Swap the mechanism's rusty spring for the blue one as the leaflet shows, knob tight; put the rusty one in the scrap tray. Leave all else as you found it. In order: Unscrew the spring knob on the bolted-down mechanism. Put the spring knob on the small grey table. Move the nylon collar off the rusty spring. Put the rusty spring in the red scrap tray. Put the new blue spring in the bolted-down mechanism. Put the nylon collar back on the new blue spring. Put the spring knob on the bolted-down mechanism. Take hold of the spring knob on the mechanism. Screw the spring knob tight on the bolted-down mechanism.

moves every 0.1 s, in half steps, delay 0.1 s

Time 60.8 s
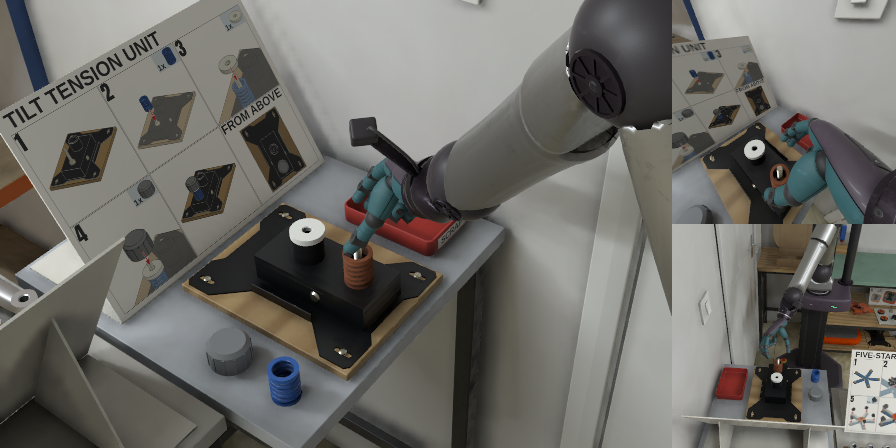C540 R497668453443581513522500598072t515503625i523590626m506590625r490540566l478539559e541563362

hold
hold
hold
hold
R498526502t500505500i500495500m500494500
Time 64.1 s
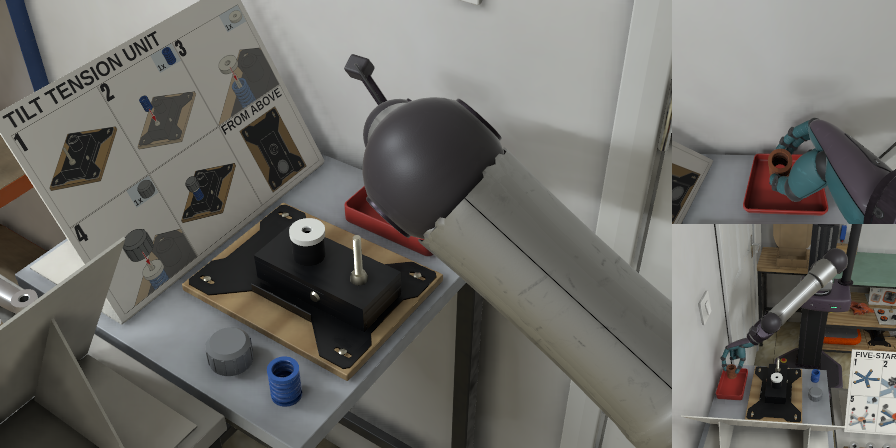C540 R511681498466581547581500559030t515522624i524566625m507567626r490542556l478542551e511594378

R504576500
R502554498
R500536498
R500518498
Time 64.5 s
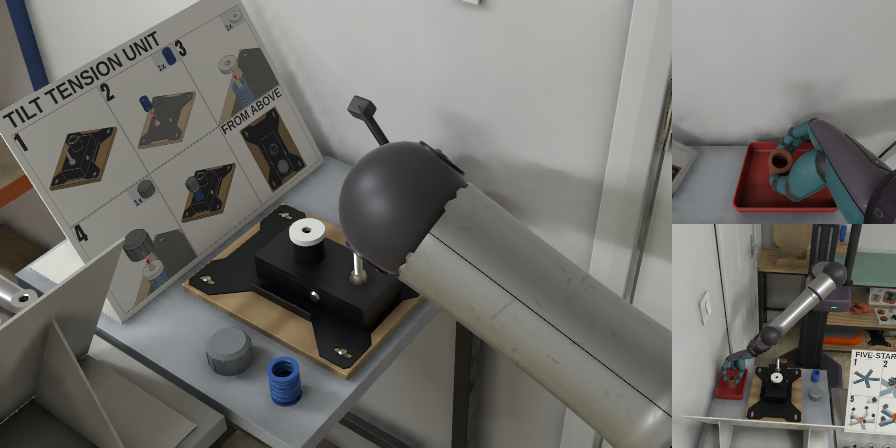C540 R512694498466581548582500557030t515522624i524566625m507567626r490542556l478542551e506605381

hold
hold
hold
hold
R502498500t501514497i499494498m499493497
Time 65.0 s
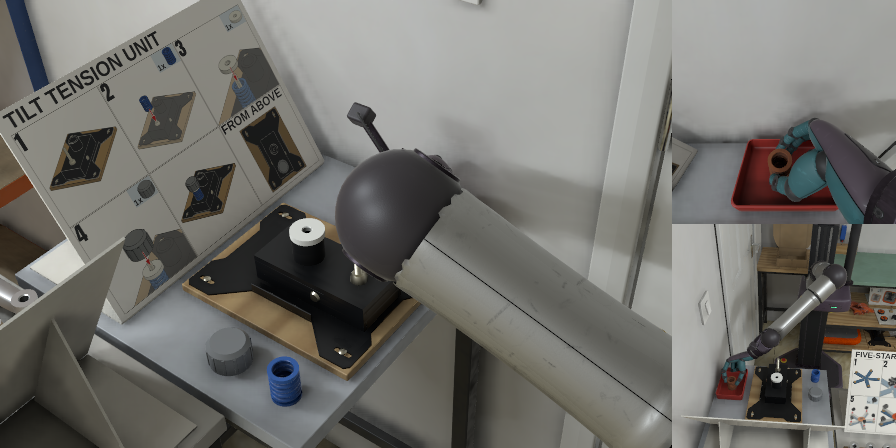C540 R511695498466581548582500557030t515522624i524566625m507567626r490542556l478542551e505607381

R502496500t500505499i500498499m500498499
R502494500t500499500i500501500m500501500
R502488500t500497500i500503500m500503500
R502470498t500495500i500505500m500505500
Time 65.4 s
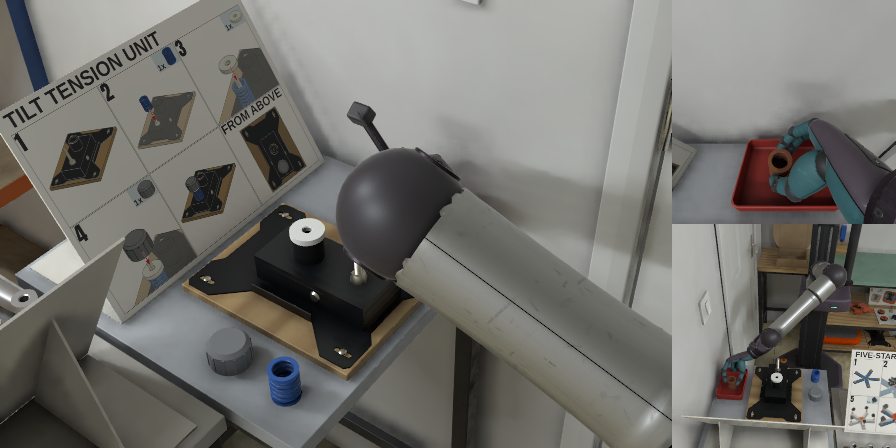C540 R511695498466581548582500557033t515520624i524568625m507569626r490542556l478542551e505607381

R504446498t500484500i500519500m500519500r500500503l500498504
R502414498t500482500i500521500m500521500r500499504l500499503
R500392494500498500500t500488500m500516500r500500505l501498506
R491386476500490500500r500500504l500499503
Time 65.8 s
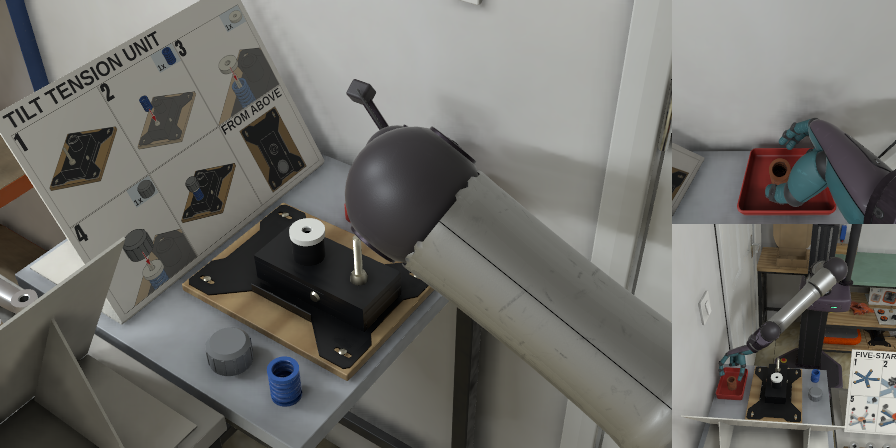C540 R512685498466581548582500557068t515505625i524587626m507587626r490542559l478540554e508601380

R479394451500482500500m500501500r500500504l500500503
R468420424500472500500r500500502l500500502
R456444402500464498500r500500502
R452470391498458498500
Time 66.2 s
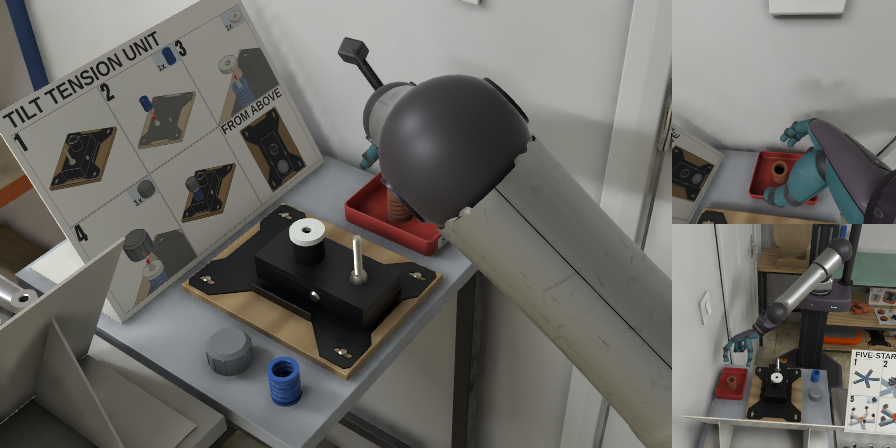C540 R506667487460581543573499569073t515503624i524590625m507591626r490542564l478540558e515582368

R447486385498456498500r500499501l501500501
R447496383498456498500r500499501
R447500383500456498500l500500501
R447500383500456500500r500499501
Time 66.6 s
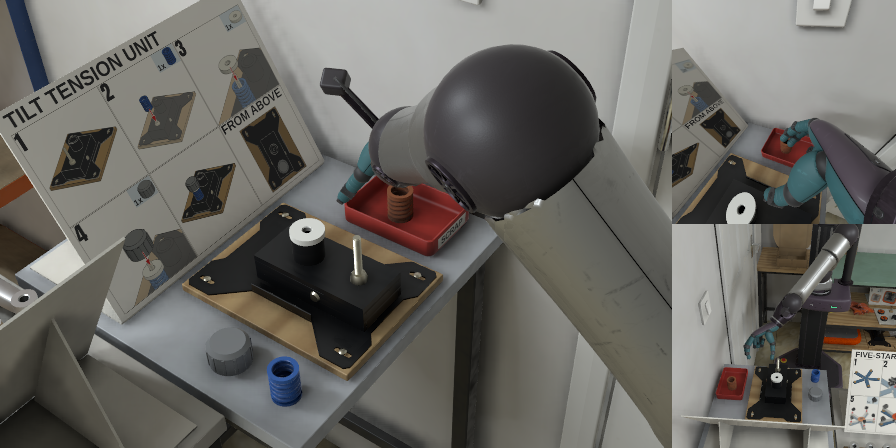C540 R497665469452582532555499584073t515503624i524590625m507591626r490541565l479540559e520574358

R447500383498456500500
R447498385498456500500
R447498385498456498500
R447502385498456498500
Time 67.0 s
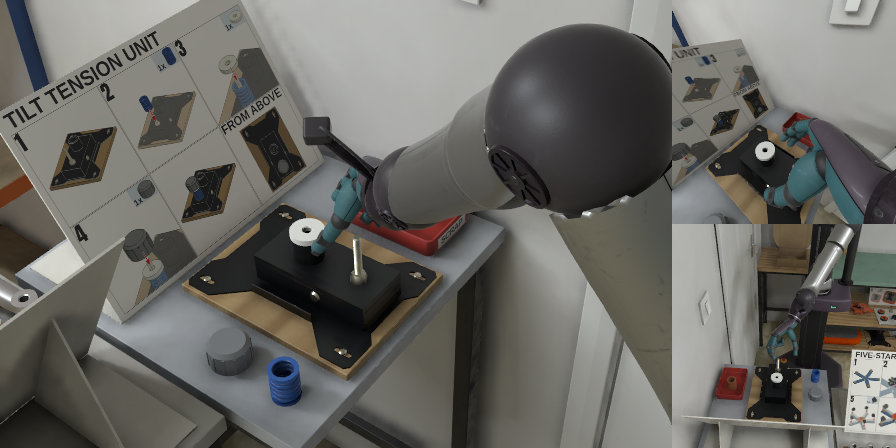C540 R488665448446582518531499595073t515503624i524590625m507591626r490540566l478539559e528567349

R447508385498456498500e536478472
R450522391498458500500e517490479
R454540400498462500500e493502486
R466568428498472500500e458522498
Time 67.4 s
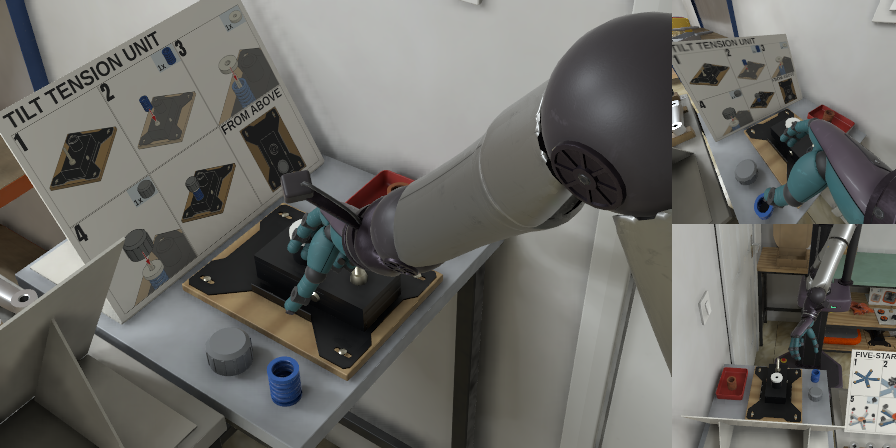C540 R478668428444583503506500600073t515503624i524590625m507591626r490540566l478539559e534563344

R482588457500484500500e428542508
R493588480500492500500e421552512
R500570494
R504542500
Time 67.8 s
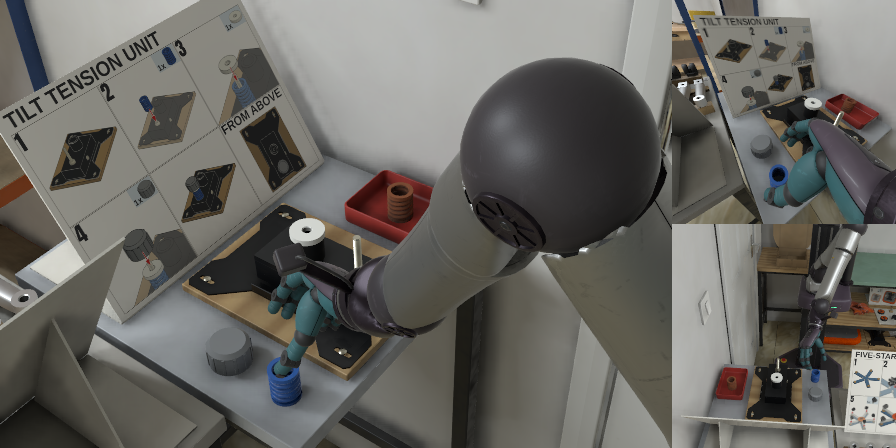C540 R474682420444583498495500600073t515503624i524590625m507591626r490540566l478539559e524568344

hold
R504504500
hold
hold
R498522502t500505500i499493500m500494500
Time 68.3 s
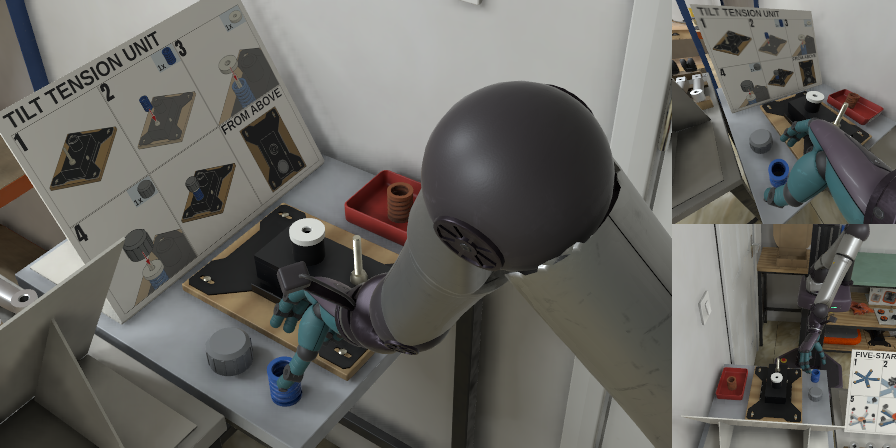C540 R474686420444583497495500600073t515503624i524590625m507591626r490540566l478539559e519572345

R496546504t500511500i499487500m500488500
R496558504t500511500i500487500m500488500
R498552504t500511500i500488500m500488500
R502532500t500510500i500488500m500487500
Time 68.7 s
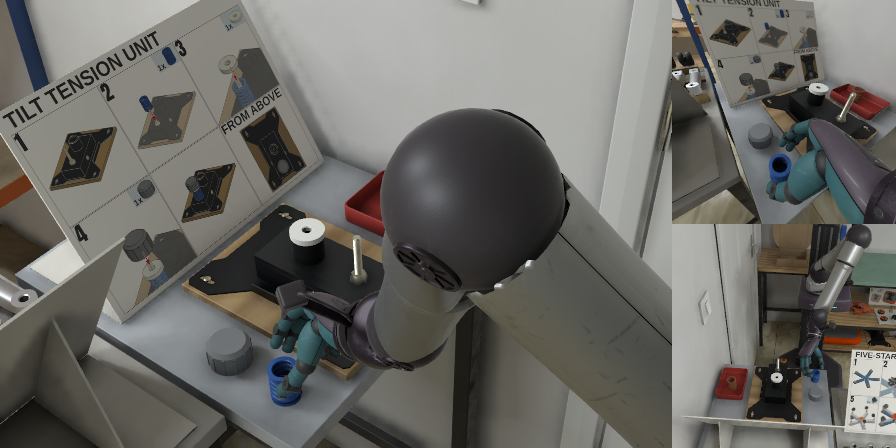C540 R473693421444583497495500600051t515513625i524578625m506579626r490540566l478539559e513577347

Rt500510500i500488500m500487500
Rt500510500i500489500m500489499
Rt500503500i500495500m500498499
Rt500505499i499498499m500497498
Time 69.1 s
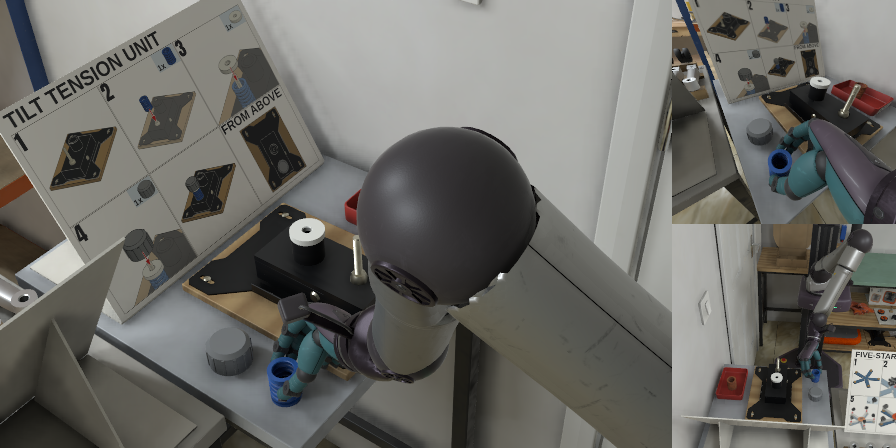C540 R473696420444583497495500600032t515520625i524566626m507567626r490540566l478539559e510580348

R502496500t501512497i499496498m499494497r500500497l501500498
R502478500t501518496i499493498m499491497
R502452500t501517496i499493498r500500497l501501497
R502422500t501518496i499491498m500489497r500500497e559442483
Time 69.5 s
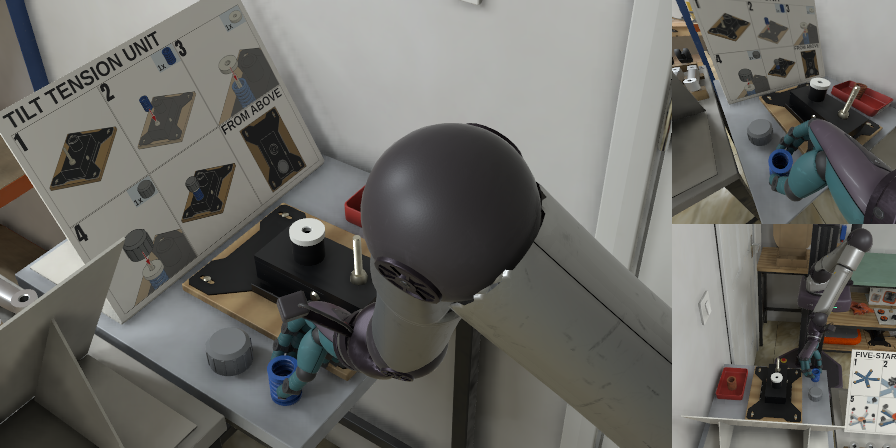C540 R473694420444583497495500600030t515521624i524566625m506567625r490540563l479540557e511580348

R502400502r500500497l500500498e581430479
R504386504r500500497l500500498
R509380510500502500500
R521386525500508500500r500501497l500501498
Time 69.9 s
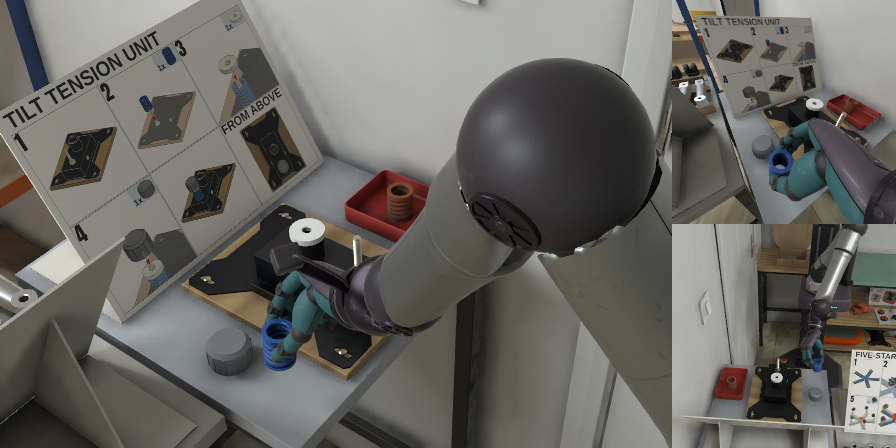C540 R473677421444583497495500600030t515521624i524566625m506567626r490540560l479540555e523568344

R535398546500512500500
R550426567500518500500
R563452585500522500500r499501498l500501498
R569476594500524500500
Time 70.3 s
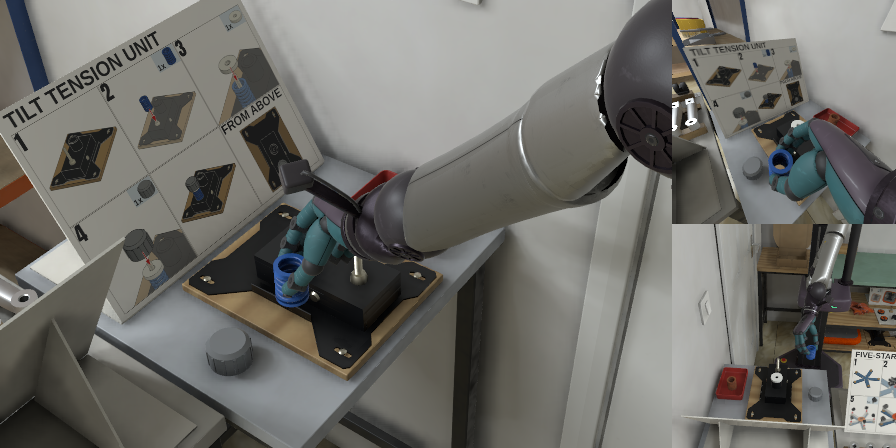C540 R479661429444583502503500600030t515521625i524566625m506567626r490541558l478541553e541559345

R571490596500524500500
R569496594500524502500r500502499l500500499
R563500585500522502500
R548510561500516500500
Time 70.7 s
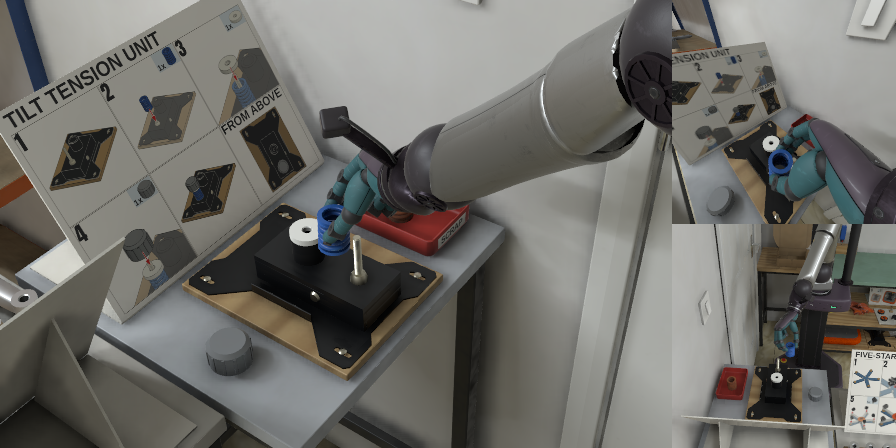C540 R491660446445583510518500598030t515521625i524566625m506567626r490542556l478542551e545559353

R530520538500510500500
R515520517
hold
hold
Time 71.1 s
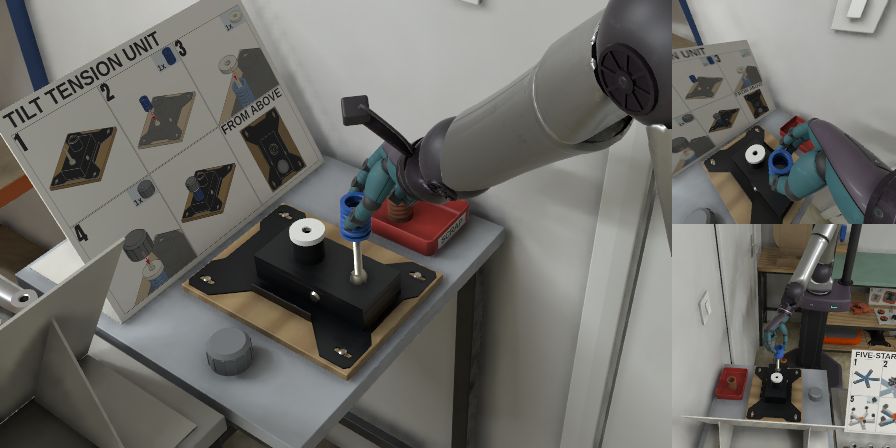C540 R496663453446583513523500597030t515521625i524566625m506567626r490543556l478542551e544561358

hold
R502516498
R502536498
R502556498e436530510
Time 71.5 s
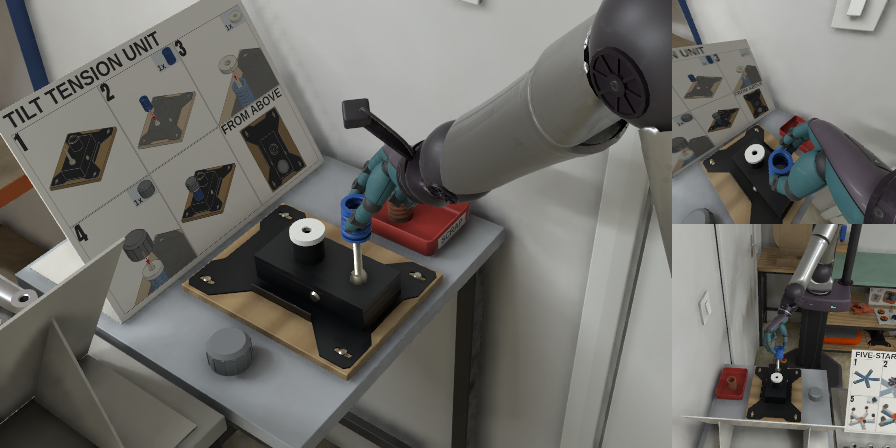C540 R496664453446583513523500597030t515521625i524566625m506567626r490543556l478542551e543562359

R502564500e429536512
R500564498e433540514
R502558500e445538517
R502546500e457532514
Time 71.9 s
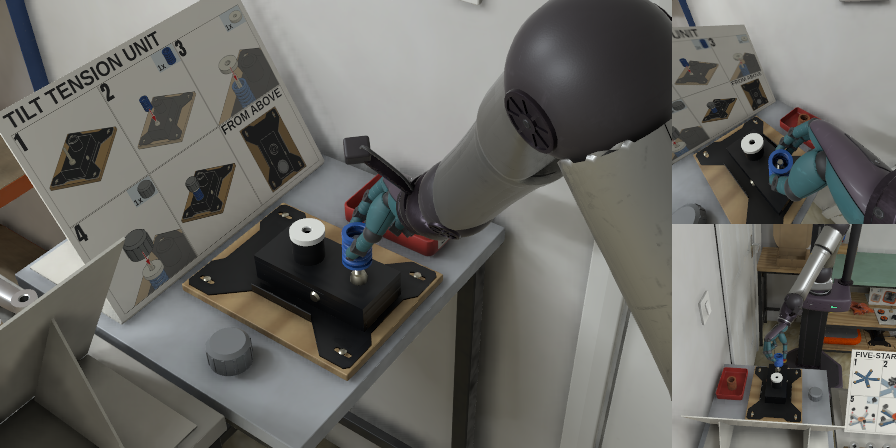C540 R496675453446583513523500597030t515521625i524566625m506567626r490543556l478542551e532567361

R502534502e469524512
R500524500e476520509
R502520500e482516507
R500512500e488510505
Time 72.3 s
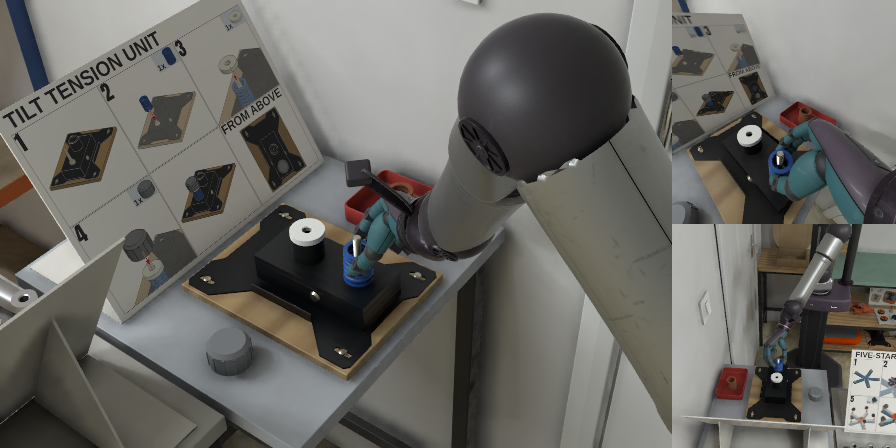C540 R496682453446583513524500597030t515521624i524566625m506567626r490543556l478542551e526572363

R502506500e494506504
Re498502502
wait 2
R502500500t500509498i499496499m500495498
R502498500t499500500i500499500m500499500
R502496498t500498500i500502500m500502500
R502490498t500496500i500505500m500504500
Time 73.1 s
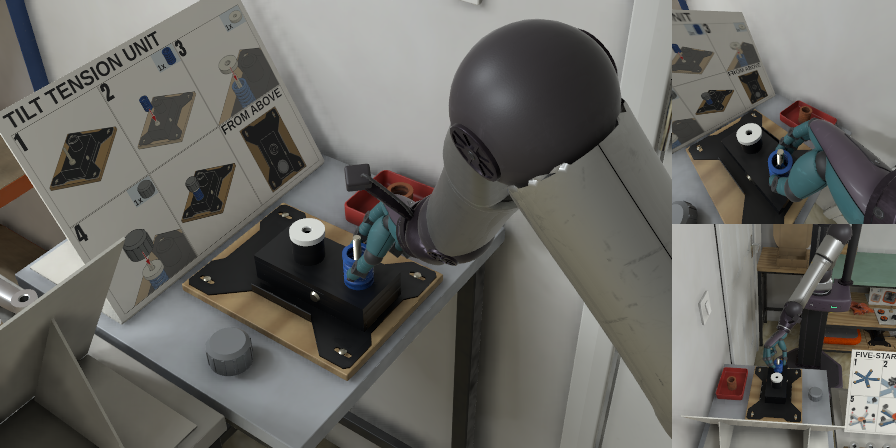C540 R496682454446583513524500597033t515519625i524566626m507568626r490543556l478542551e524573364

R502472498t500491500i500514500m500513500r500499502l500499501
R502450500t500480499i500525499m500525499r500496504l501497503
R498432502502494496500t500482500i500523500m500523500r500499505l500499504
R492428506501488490500t500489499r500499503l501499503
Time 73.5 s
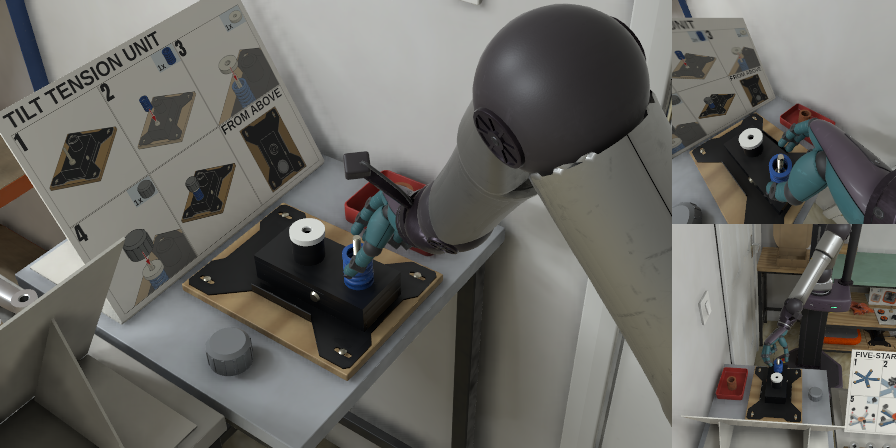C540 R496677453446583513524500597064t515506625i524585626m507586626r490541558l478540553e528570363

R485440513503478484500t500497500r500501505l500501504
R479458517505472478500l501499504
R475476521505466476500l501499504
R473486522505466474500r500500502
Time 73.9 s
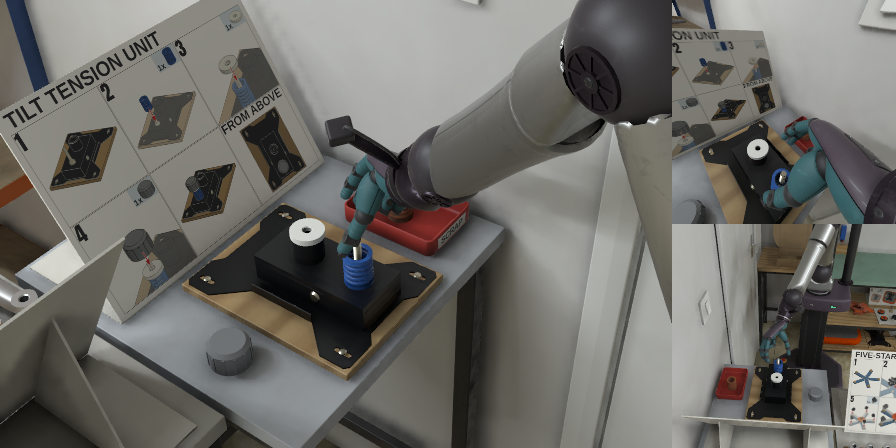C540 R493668455453588508510497599080t515500624i524594626m507595626r490541564l478539558e541564364

R475490521505466474500
R475494519505466474500r500499501
R473498518505464476500r500499501
R473498518505464476500
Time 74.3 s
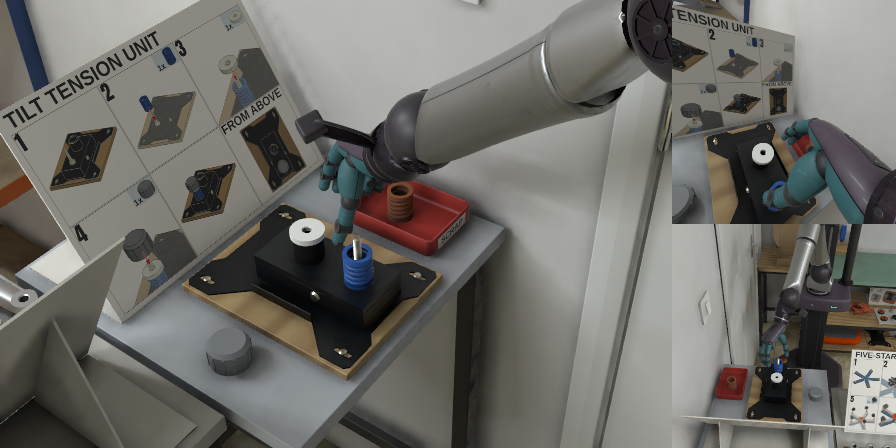C540 R489667459467595502489494599080t515500624i524594626m507595626r490541565l479539559e553565375

R473498518505464476500
R473498518505466476500
R473500518505466476500
R473502516505466474500
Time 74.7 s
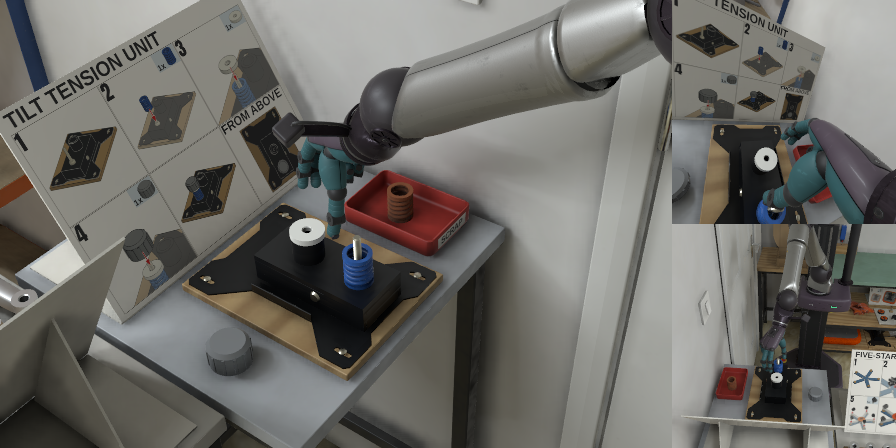C540 R484667462482598499467495594080t515500624i524594626m507595626r490540566l479539559e559570385

R475508515505466476500
R477514515505468478500
R483526511503478484500
R488534505503486490500
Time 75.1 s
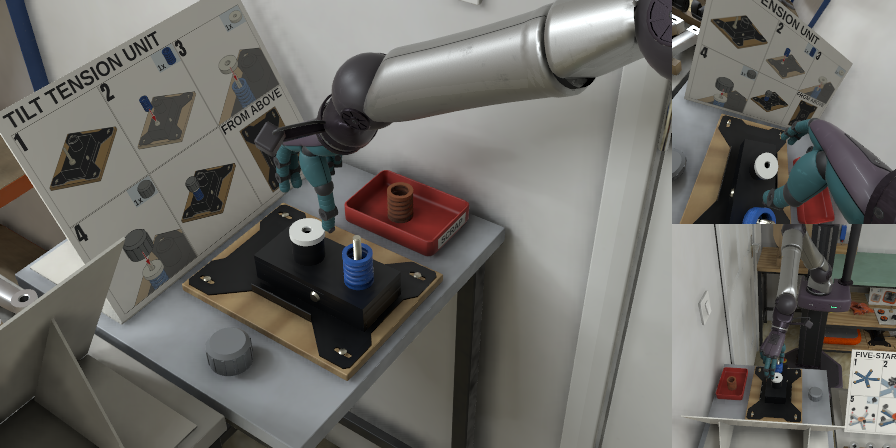C540 R481669465497600499448499586080t515500624i524594626m507595626r490540566l479539559e560576393

R496528500
hold
hold
hold
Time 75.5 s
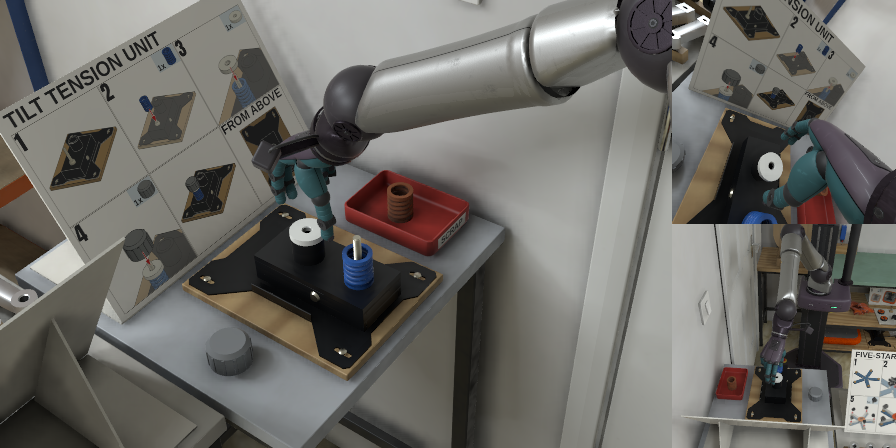C540 R480674466500600500445500583080t515500624i524594626m507595626r490540566l479539559e558579396

hold
R498514496t500512500i500489500m500489500
R498530494
R498538494t500511500i500489500m500489500
R500534496t500510500i500489500m500488500
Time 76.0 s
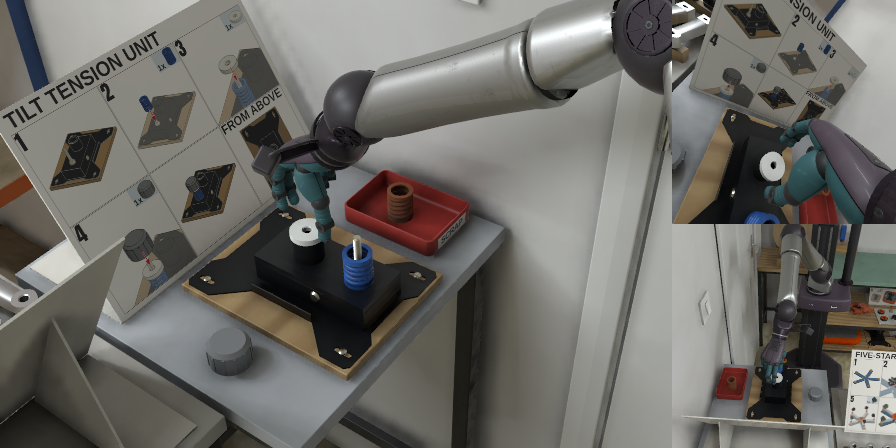C540 R479676466500600500445500584063t515508625i524586626m507587626r490540566l479539559e557579396

R502520498t500510500i500488500m500487500
Rt500509500i500488500m500487500
Rt500509500i500494500m500494500
Rt500499500i500499500m500498499
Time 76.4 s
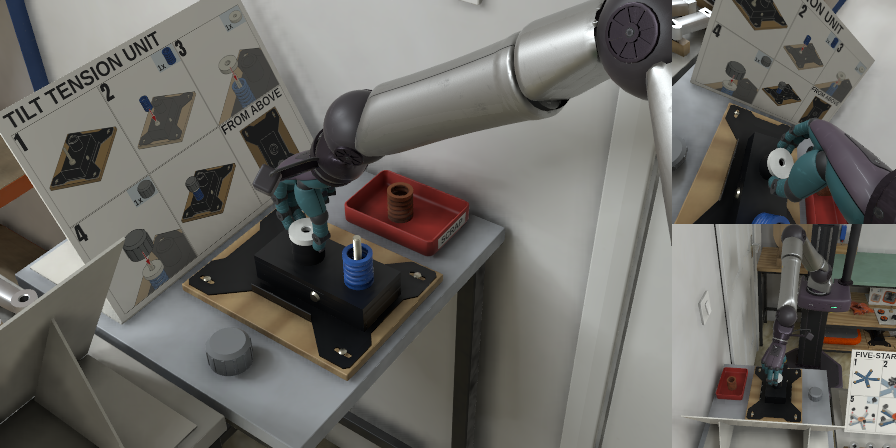C540 R479680465500600500445500583040t515518625i524573626m507573626r490540566l479539559e555581397

Rt501506499i499496499m500496498r500500499l500501499
R502496500t501513497i499493498m499493497r500500497l500500498e506504506
R502478500t502518496i499491498m499491497l501500497
R502456498r500500497l501500497
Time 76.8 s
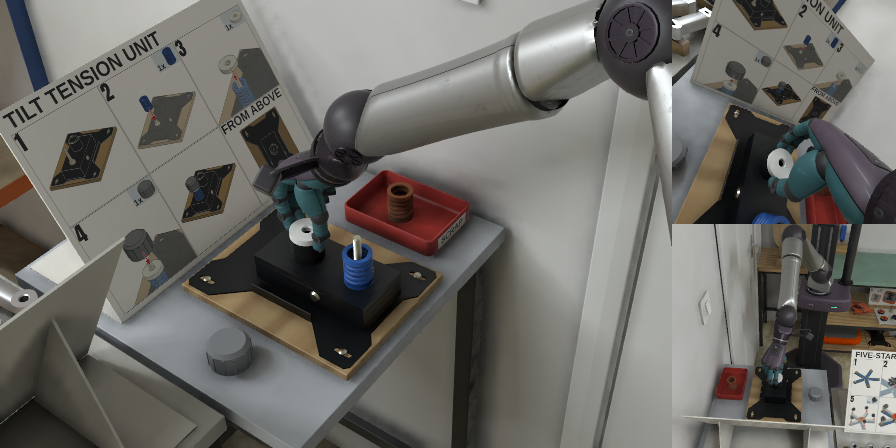C540 R479680465500600500445500584039t515518625i524572626m507572625r490540565l479539558e555581397

R508436494t501518496i499490498m500490497r500500497
R517432485r500500497l500500498
R538448470r500500497l500500498
R557468453m500491498r500500497l500500498
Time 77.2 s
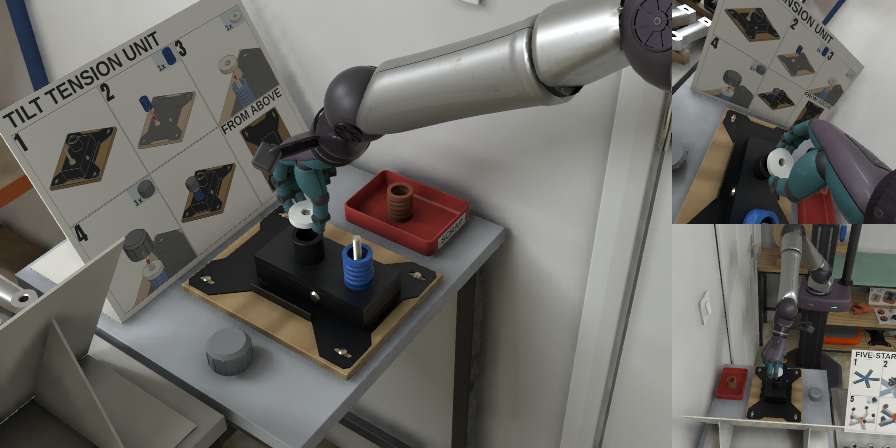C540 R480672465500600501445500584037t515519624i524572625m506571625r490540561l479539555e559577394

R571486446
R569498446r500501498l500501498
R552510461e527478472
R531520476
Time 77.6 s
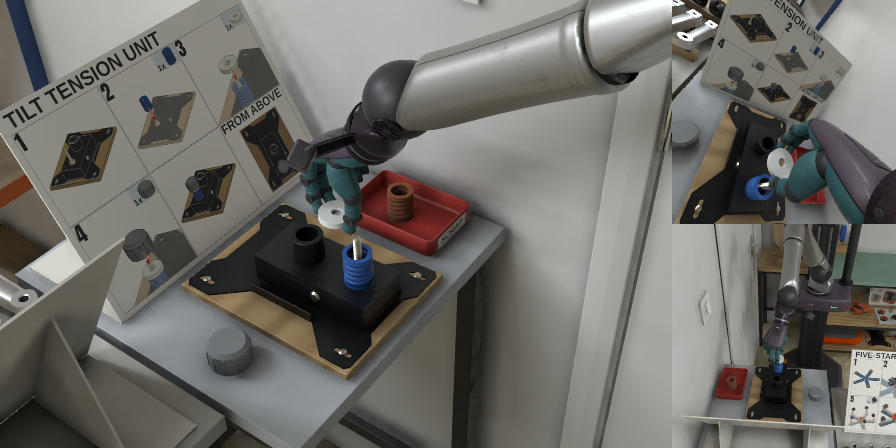C540 R491668456500600501445499584037t515519624i524571625m506571626r490540558l479539553e566569385

R513518489498500500500r499501499l500501499
hold
hold
Rr500501499l500501499
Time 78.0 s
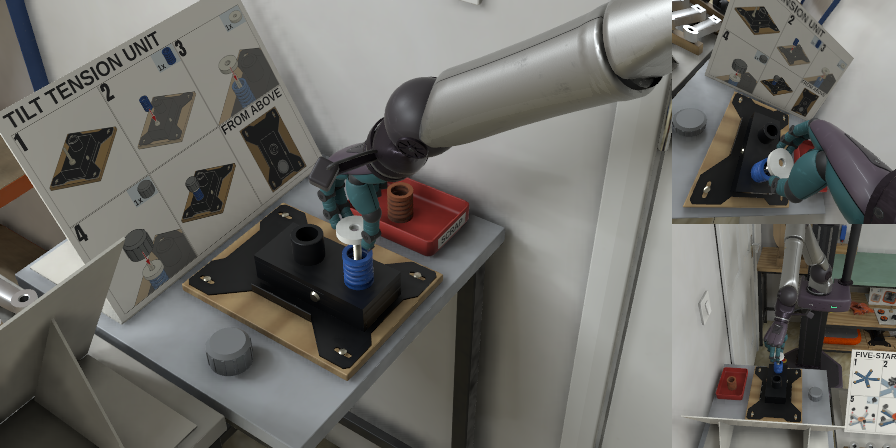C540 R494671453500600500445500584037t515519624i524571625m506571626r490541557l478541552e567568384

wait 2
R502504498
R504508498
R504512498
R502512498
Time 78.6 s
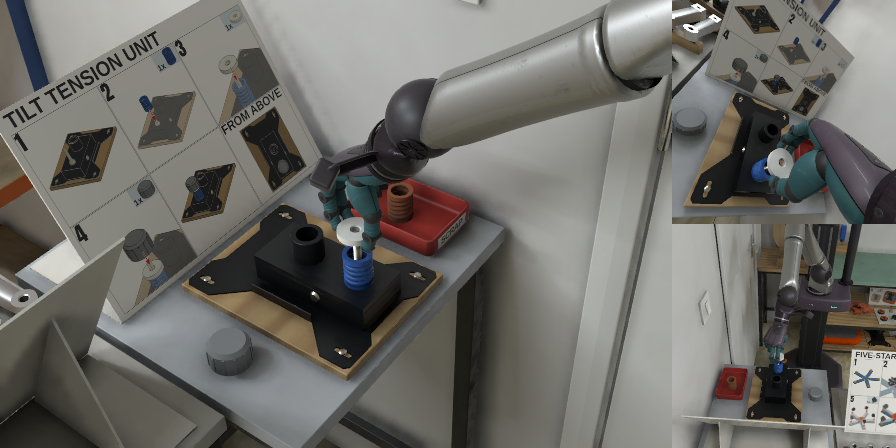C540 R495671453500600500445500584037t515519624i524571625m506571626r490542556l478542551e567568384

R502512498
R500514498
R502514498
R502514500
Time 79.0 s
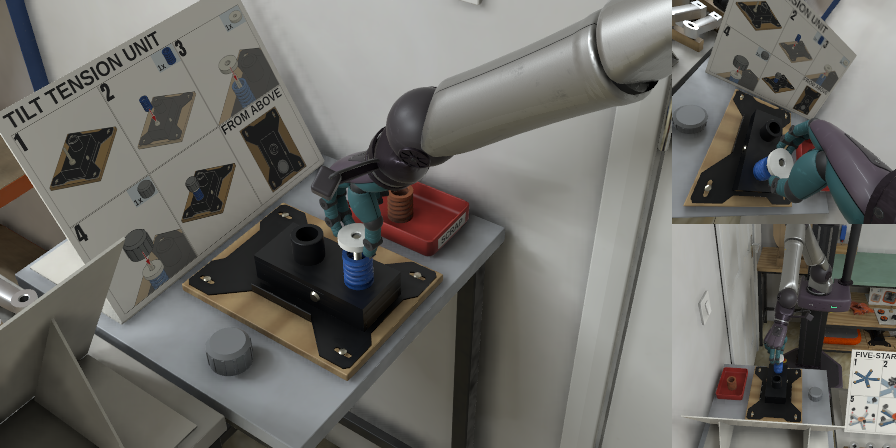C540 R495674453500600500445500584037t515519624i524571625m506571626r490542556l478542551e566569385

R502512500
R500512498
R500512498
R502512498
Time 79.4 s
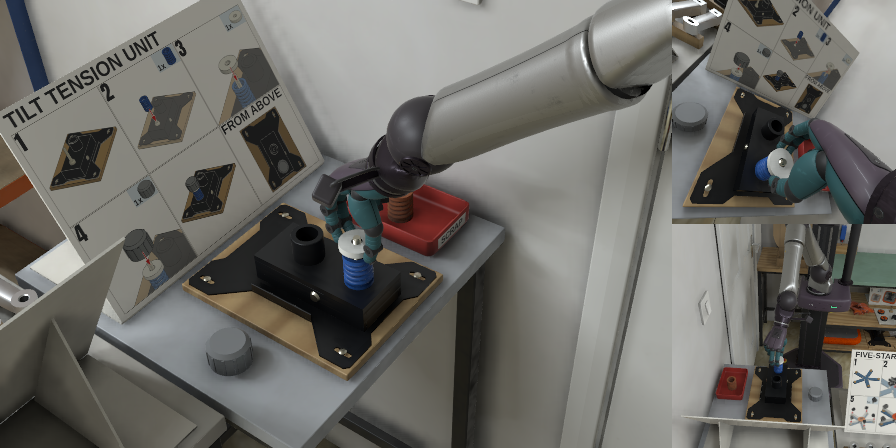C540 R495676453500600500445500584037t515519624i524571625m506571626r490542556l478542551e564569386

R502512498
R502512498
hold
R502498498t500518497r500501500
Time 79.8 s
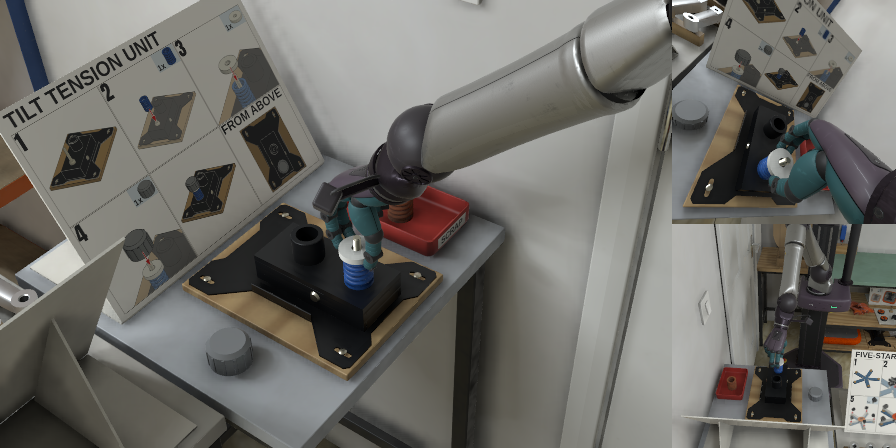C540 R495678453500600500445500584037t515519624i524571625m506571626r490542556l478542551e563570386

hold
hold
hold
hold
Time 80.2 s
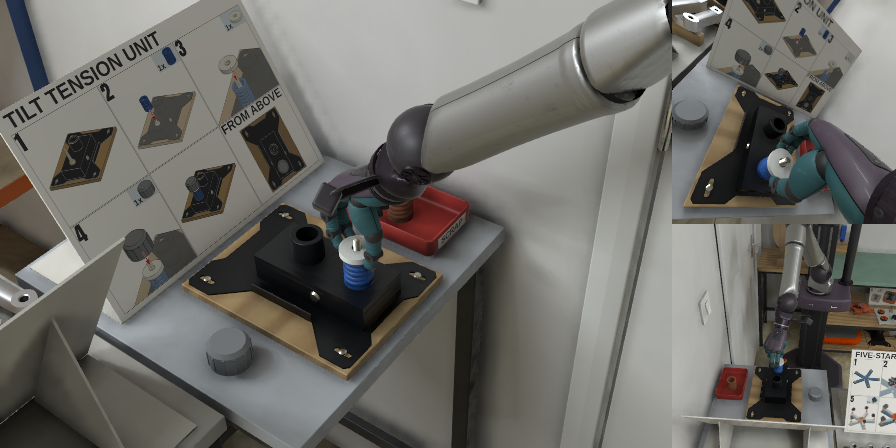C540 R495678453500600500445500584037t514519624i524571625m506571626r490543556l478542551e563570386

hold
R502498500t501515497i499492498m500493498
R502496500t500506499i499497499m500497499
R502494500t500499500i500501500m500501500
R500488498t500497500i500503500m500503500
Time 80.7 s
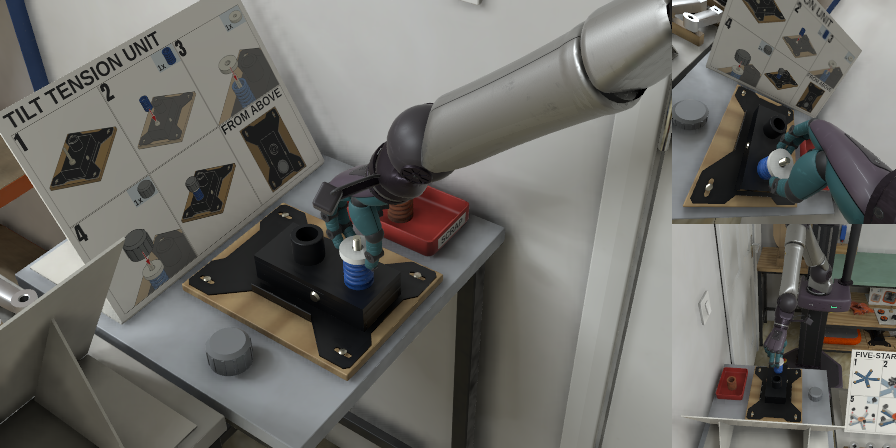C540 R495678453500600500445500584039t514518624i524571625m506571626r490543556l478542551e563570386

R500470498t500496500i500505500m500505500
R498452496t501486500i500517500m500517500r500500503l500499501
R483440491500492500500t501477500i500524500m500526500r500500504l501498505
R463444480500482500500t501482500m500521500r500499503l500498504
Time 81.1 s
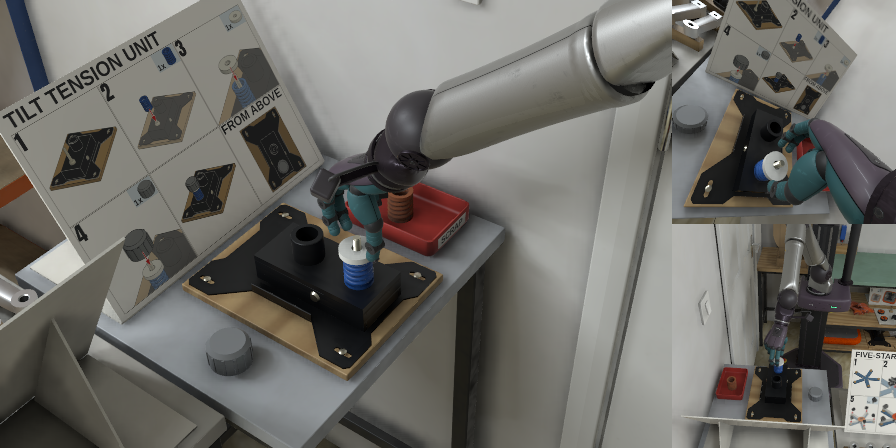C540 R495673453500600500445500584059t514509625i524583626m506583626r490543558l478541551e565569385

R436466470500470500500i500511499m500511499r500498506l501498504
R418492461500464500500r500499504l500499504
R407510455500458500500
R405516453500458500500r500500502l500501503
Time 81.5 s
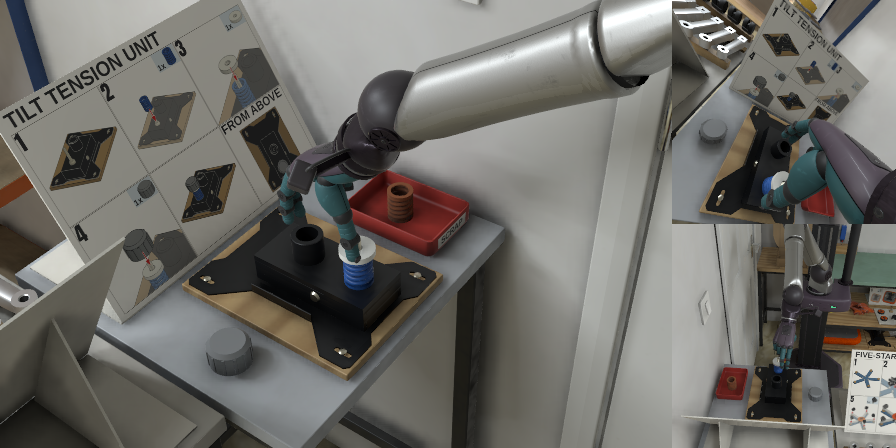C540 R483668448500600500431500573089t515495625i524599625m506599625r490541563l478539557e568570386

R405518453500456502500l501500502e483550557
R405520453500458502500e477556559
R407530455500458500500r500499501
R414540459500460500500
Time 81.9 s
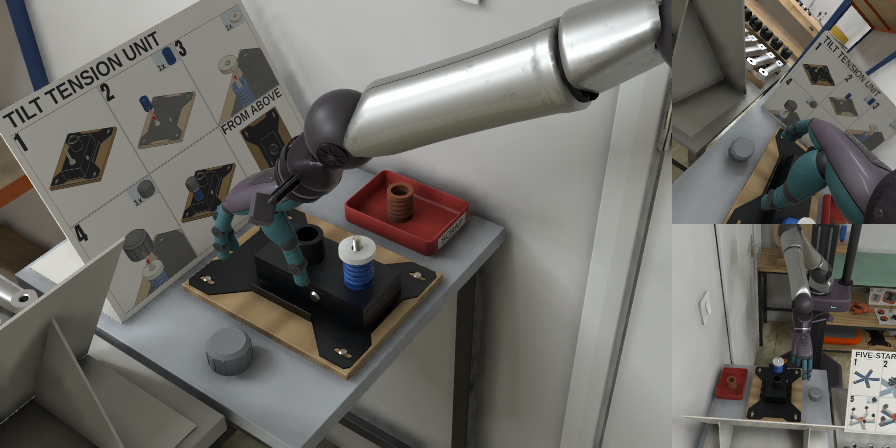C540 R466671440500600500415500552089t515495625i524599625m506599625r490541565l479539559e564578396

R434562466500470500500r500499501
R459576478500482502500
R481576489
R494562496500496502500
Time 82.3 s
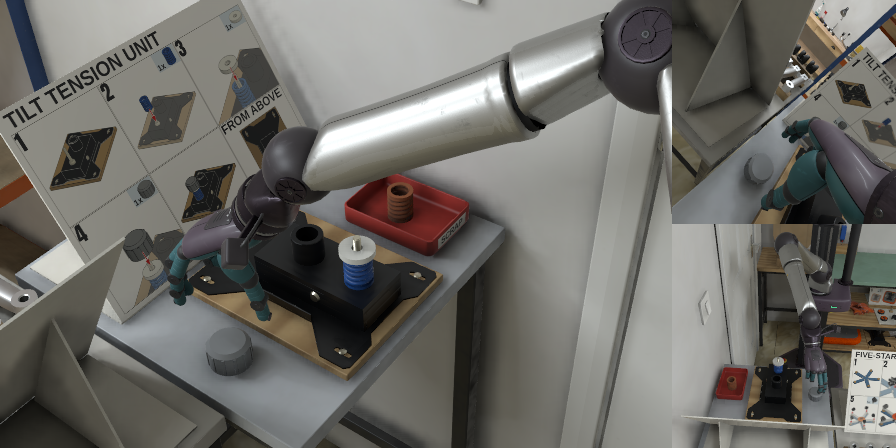C540 R455682435501600500407501537089t515495625i524599625m506599625r490540566l479539560e557588404

R500538498
hold
hold
hold
